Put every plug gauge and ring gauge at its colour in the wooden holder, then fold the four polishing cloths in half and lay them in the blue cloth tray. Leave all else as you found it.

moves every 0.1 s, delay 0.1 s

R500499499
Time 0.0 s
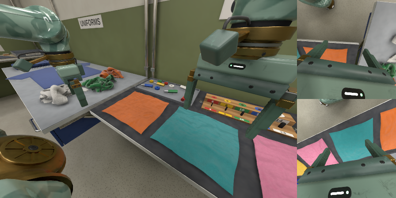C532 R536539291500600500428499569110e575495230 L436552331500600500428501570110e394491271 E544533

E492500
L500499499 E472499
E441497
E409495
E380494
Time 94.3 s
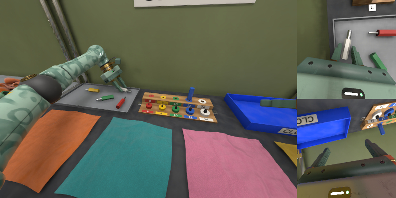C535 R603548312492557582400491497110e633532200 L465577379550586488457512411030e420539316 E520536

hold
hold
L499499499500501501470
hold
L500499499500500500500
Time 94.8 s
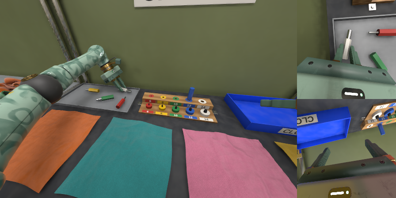C535 R603548312492557582400491497110e633532200 L465577379549586487456512411020e421539316 E520536

hold
hold
hold
L500495500
L500490500501501500500
L500484499502501500500
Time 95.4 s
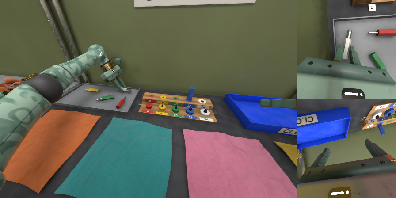C535 R603548312492557582400491497110e633532200 L465576379549586487456512411020e421539316 E520536

L500480499502501501500
L501478498503502501500
L504477496505504501500
L508479492507506502500
L512482487509507503500
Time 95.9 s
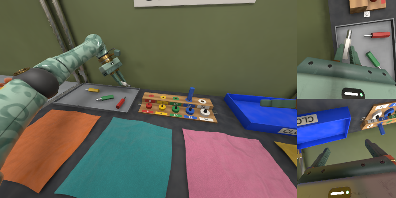C535 R603548312492557582400491497110e633532200 L467564378547588492450518415020e419533315 E520536

L517486483511508504500
L520488480512510503500
L521489479513511504500e489503496
L521490479513510504500
L521491480512510504500
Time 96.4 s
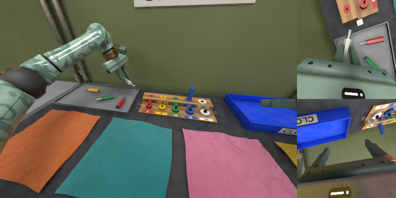C535 R603548312492557582400491497110e633532200 L476558369540592504436531430020e413533313 E520536

L521491480512510504500
L521491481512509503500
L521491482512509503500
L521492484512510504500
L522493485513510504500
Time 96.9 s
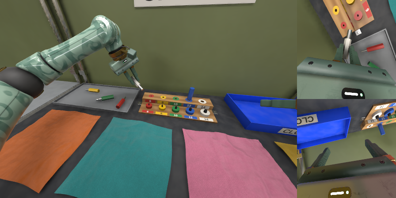C535 R603548312492557582400491497110e633532200 L489554358535592520421540453020e412532313 E520536

L524495485513510504500
L524496486513510504500
L524496487513510504500
L524496488513510504500
L524497488513510504500
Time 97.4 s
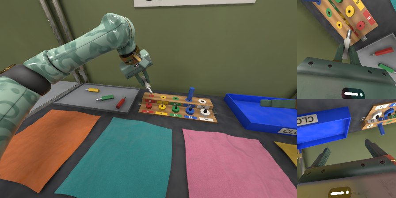C535 R603548312492557582400491497110e633532200 L502552351533587536412542479020e418531315 E520536

L524497488513510504500
L524497489513510504500
L524496489513510504500
L524496488513510504500
L523496488513510503500
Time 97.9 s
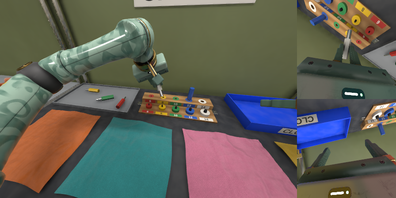C535 R603548312492557582400491497110e633532200 L514551346534580549407537504020e425530316 E520536

L524496488513510503500
L524497488513510504500
L527497488513510505500
L529496488514511504500
L531497489514510504500
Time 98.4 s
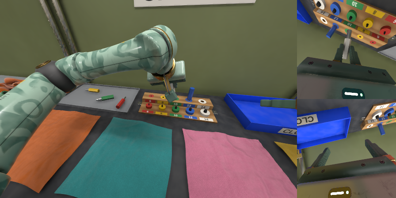C535 R603548312493557582400491497110e633532200 L528549340539570560408526529020e436530318 E520536

L532498491513510504500
L534499493512509504500
L536500495511509503500
L539501498511508503500
L541502500511508503500
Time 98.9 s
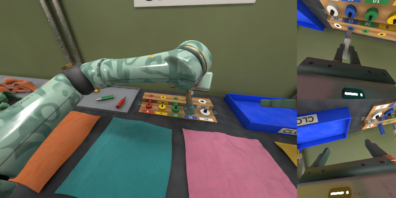C535 R603548312493557582400491497110e633532200 L547549336546558567414511549020e451532318 E520536

L537504502510507502500
L530506506507506501500
L521508511504504501500
L514510514
L509509514501500500500
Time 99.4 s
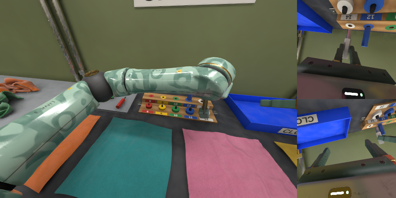C535 R603548312493557582400491497110e633532200 L564553339551551570419500559020e465536316 E520536

L507508512
L505506509
L503503506
L501501503
hold
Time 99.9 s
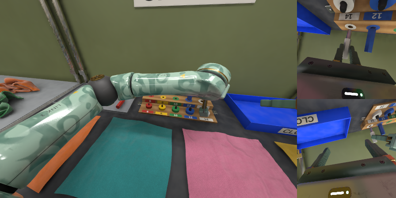C535 R603548312492557582400491497110e633532200 L567557345550551570419500559020e467539315 E520536

L499499500
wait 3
L499500499
L499501499
L500502499
L500504498
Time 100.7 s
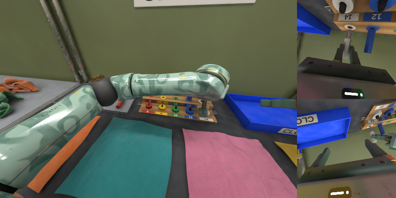C535 R603548312492557582400491497110e633532200 L567557345550550570419500559020e467540315 E520536

L500505498
L499504499
L499502500
L499501500
L500501499
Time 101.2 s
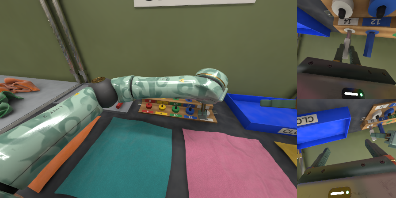C535 R603548312492557582400491497110e633532200 L567560345550551570419500559020e467541315 E520536

L500500499
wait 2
L499500499
L499502499
L499504500
L500505500
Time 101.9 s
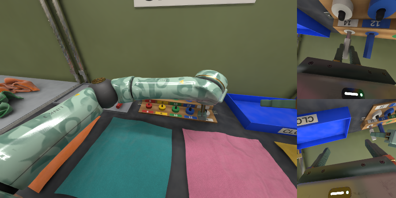C535 R603548312492557582400491497110e633532200 L567561344550550570419500559020e467542315 E520536

L500506499
L499506499
L499504499
L500502499
L500501499
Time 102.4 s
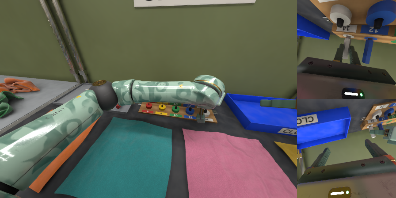C535 R603548312492557582400491497110e633532200 L567564345550550570419500559020e467544315 E520536

hold
hold
hold
L499499500500500500516
hold
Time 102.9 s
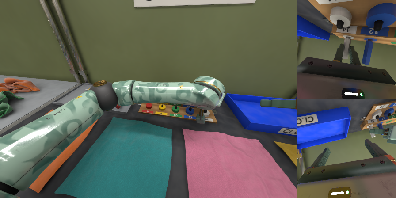C535 R603548312492557582400491497110e633532200 L567564345550551570419500559034e467544315 E520536

hold
L500499499
hold
hold
hold
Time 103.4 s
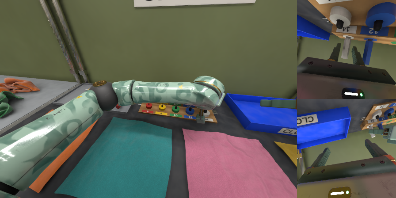C535 R603548312492557582400491497110e633532200 L567564345550551570419500559036e467544315 E520536

hold
hold
hold
hold
hold
hold
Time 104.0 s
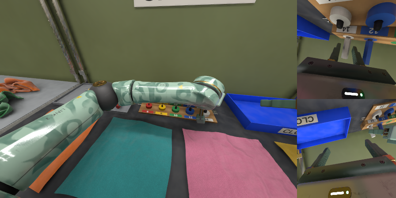C535 R603548312492557582400491497110e633532200 L567564345550551570419500559036e467544315 E520536

L498498496
L495496492e496495501
L492493488e495494502
L491491484e494495502
L488491480e493494502
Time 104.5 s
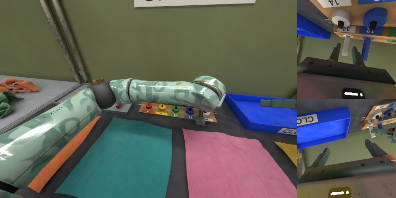C535 R603548312492557582400491497110e633532200 L564562341551550570419500559036e466543316 E520536

L485489479500500501500
L480490481498501503500
L476492486496502505500
L470494493494502508500
L466495498492503511500
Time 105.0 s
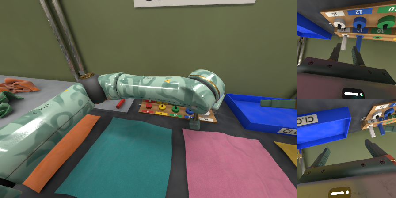C535 R603548312492557582400491497110e633532200 L552558332548557566421497561036e457537318 E520536

L463497501491504512500
L461498503491504513500
L460499504490504514500
L461499505490504514500
L461500506490504514500
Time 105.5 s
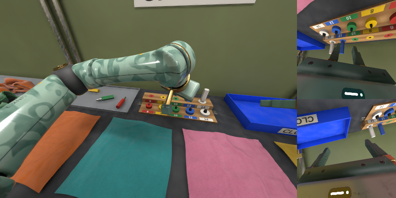C535 R603548312492557582400491497110e633532200 L534557333538576553426490567036e445532319 E520536

L460501508490504514500
L461503510490504514500
L462504512490504514500
L462505512490504514500
L461505513490504514500
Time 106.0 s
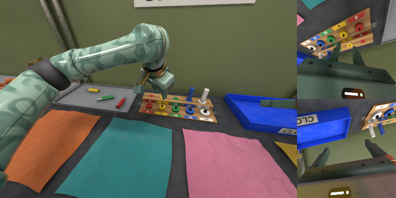C535 R603548312492557582400491497110e633532200 L513559338520591536435485575036e432528317 E520536

L461505513490504514500
L462505513490504514500
L462504513491504514500
L462504512491503513497
L462504512490503513500
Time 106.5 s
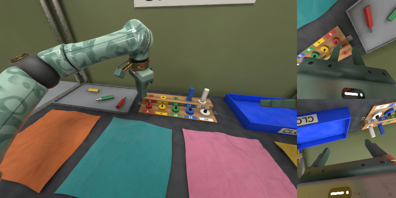C535 R603548312492557582400491497110e633532200 L492562346498598518445484582035e426525316 E520536

L462503513491504514500
L462503513491505514500
L462503513491504514500
L460504513490504514500e503487497
L460504513490504514500e504485496
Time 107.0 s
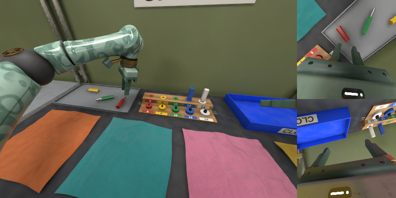C535 R603548312492557582400491497110e633532200 L472564353474597501456487589033e425522314 E520536

L462504511492504513500e503487496
L466506508493504511500e502491497
L472506505495503509500e501494498
L477506503496502507500e498500499
L482506502497501505500e497503500
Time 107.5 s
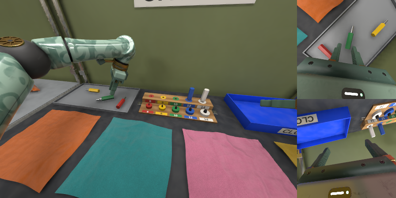C535 R603548312492557582400491497110e633532201 L454567358455589490464492593033e426516313 E520536

L487505502498500503500
L493501501
hold
hold
hold
L499502499
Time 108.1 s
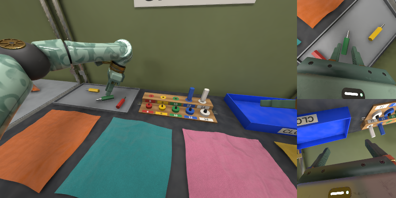C535 R603548312492557582400491497110e633532200 L449569359451587488464493593033e425517313 E520536

L498505499500501500500
L498509499
L498511499
L499511499
L499510500
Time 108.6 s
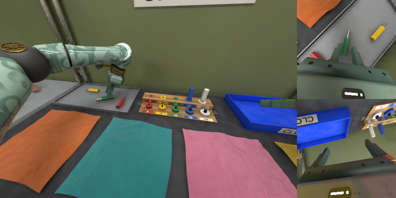C535 R603548312492557582400491497110e633532200 L448573359451586488465493594033e424520314 E520536

L499509499
L500505499
L500502500
hold
hold
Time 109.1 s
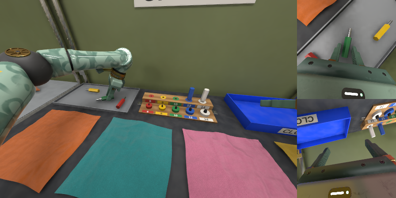C535 R603548312492557582400491497110e633532200 L448577359451587488465493594033e423522314 E520536

L500499499500500500467
hold
hold
hold
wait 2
L500496499
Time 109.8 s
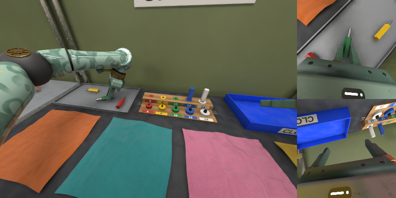C535 R603548312492557582400491497110e633532200 L448577359451586488465493594020e423522314 E520536

L500493499
L500491499501500499500
L500488500503499498500
L501481501506496493500
L503476501509494489500
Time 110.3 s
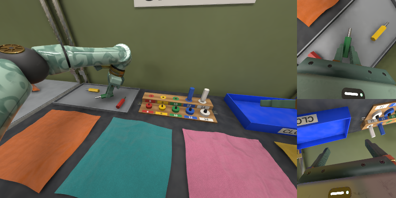C535 R603548312492557582400491497110e633532200 L448573359454588490464491593020e422520313 E520536

L506476500511494488500
L510481500511494489500
L517485499510494488500
L524488498511494487500
L530491497511494487500
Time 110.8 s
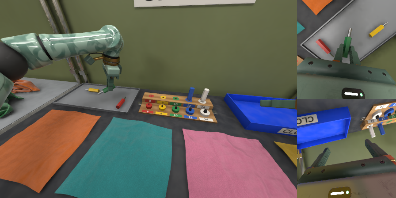C535 R603548312492557582400491497110e633532200 L455562359475597504451483585020e414516309 E520536

L533494497511494487500
L534495497511494487500
L533495497511494488500
L534495496511494488500
L534494496511494488500
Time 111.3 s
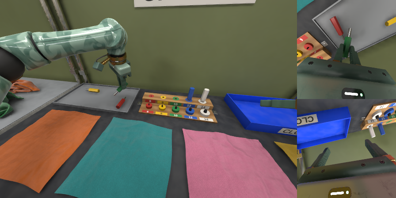C535 R603548312492557582400491497110e633532200 L473560358496597523437479575020e412517309 E520536

L533494497511494487500
L532494497511495487500
L533494497511495488500
L533494496511494488500
L533493496511494487500
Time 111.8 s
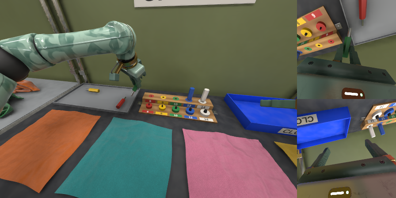C535 R603548312492557582400491497110e633532200 L491557356514589543425481563020e414517310 E520536

L532493497511494487500
L532493497511495488500
L532493496511495488500
L531492496511494488500
L531492497511494488500
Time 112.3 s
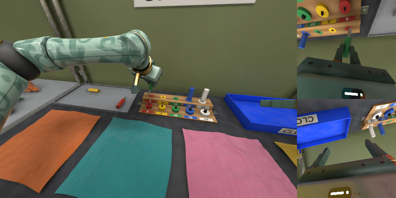C535 R603548312492557582400491497110e633532200 L508553355527574562415488551020e420517312 E520536

L532493496511494488500
L533494496511494488500
L531496496509495489500
L527498496507497491500
L523502496505498495500
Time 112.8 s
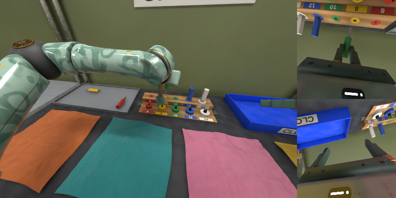C535 R603548312493557582400491497110e633532200 L526551353533554577409498540020e433518315 E520536

L520506496503499498500
L517507496502499499500
L514507496
L510506498
L507504498
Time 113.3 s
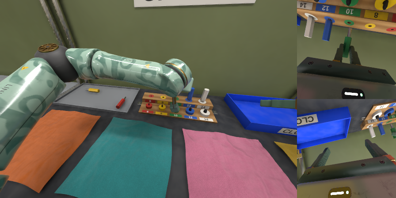C535 R603548312493557582400491497110e633532200 L535554351533550580408500539020e444520316 E520536

L504502498
L501500499
hold
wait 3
L499500499
L499502500
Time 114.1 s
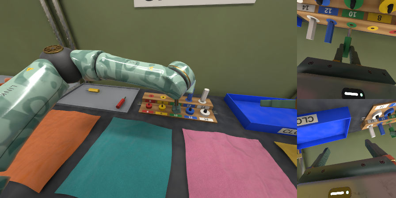C535 R603548312492557582400491497110e633532200 L537555351534550580408500539020e446521316 E520536

L499503500
L499504500
L499504499
L499504499
L499503499
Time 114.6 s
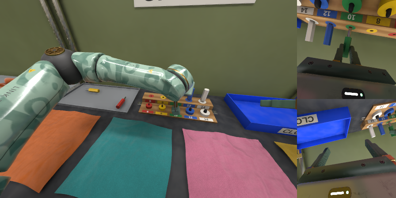C535 R603548312492557582400491497110e633532200 L537558351534550580408500539020e446522316 E520536

L500502499
L500501499
hold
hold
hold
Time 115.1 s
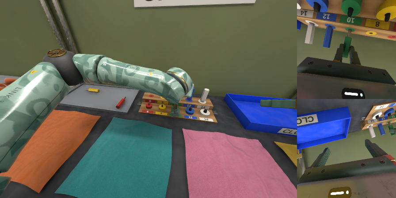C535 R603548312492557582400491497110e633532200 L536559351534550580408500539020e446523317 E520536

L500501500
L500503500
L500505499e500499500
L499505499
L499505499
L500506499
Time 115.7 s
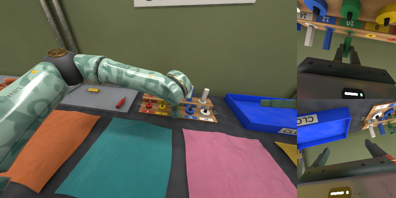C535 R603548312492557582400491497110e633532200 L536561351534550580408500539020e446523317 E520536

L500505499
L500504500
hold
hold
hold
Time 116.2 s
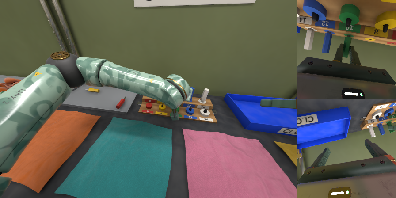C535 R603548312492557582400491497110e633532200 L537563351534550580408500539020e447525317 E520536

L499500500500500500516
hold
hold
L500499499
hold
hold
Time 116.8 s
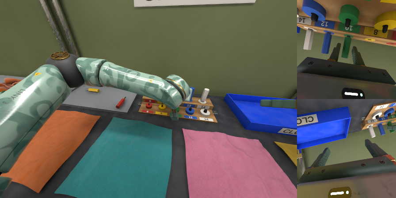C535 R603548312492557582400491497110e633532200 L536564351534550580408500539036e446525317 E520536

hold
L498497496
L496495492
L494492487
L493490484
